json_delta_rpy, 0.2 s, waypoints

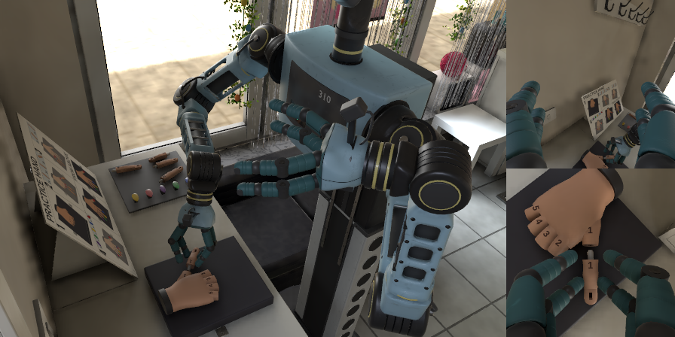R 408 -21 956, 34 35 -87, 72 -69 0, 29, tips 19 -22 131, 19 22 131, -19 16 131, -19 -16 131. L 411 231 1451, 61 -79 -10, -78 -62 11, 112, tips 19 66 131, 19 -66 131, -19 -66 131, -19 66 131. Base. Camera 695 618 1804, -44 -63 -63, -85 53 6

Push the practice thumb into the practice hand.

{"right": {"position": {"x": 10.8, "y": 10.9, "z": -1.1}, "rotation": {"roll": 0.1, "pitch": -0.2, "yaw": -0.2}, "thumb": {"thumb_x": 0.0, "thumb_y": -0.6, "thumb_z": -0.1}, "index": {"index_x": 0.0, "index_y": -0.2, "index_z": -0.1}, "middle": {"middle_x": 0.0, "middle_y": -7.6, "middle_z": -2.9}, "ring": {"ring_x": 0.0, "ring_y": 8.4, "ring_z": -3.0}}, "left": {"position": {"x": 0.2, "y": 0.5, "z": -0.1}, "rotation": {"roll": 0.0, "pitch": -0.1, "yaw": 0.0}}, "base": {"forward": 0.3, "left": -0.5, "turn_left": 0.1}}
